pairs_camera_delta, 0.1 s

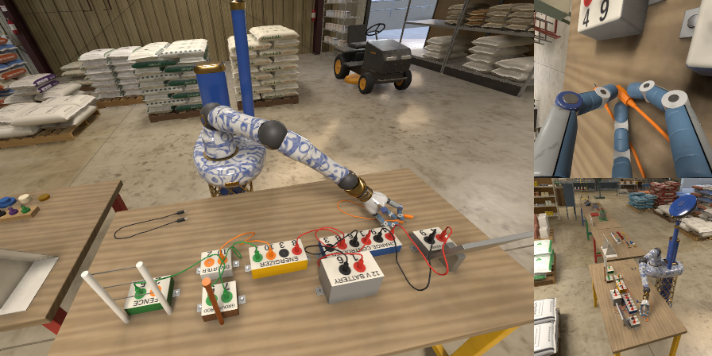R 493 157 912, 79 60 11, -51 54 67, 16, tips 0 -16 147, 15 6 146, -15 6 146. Base. Camera 714, -6 -80 -60

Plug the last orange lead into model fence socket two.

position x=+0 y=+3 z=+2 rotation rx=+0.1 ry=-0.1 rz=+0.1 grip=-14 thumb thumb_x=+0 thumb_y=+7 thumb_z=-3 index index_x=-10 index_y=-3 index_z=-4 middle middle_x=+10 middle_y=-3 middle_z=-4 | base forward=+0 left=+0 turn_left=+0.0
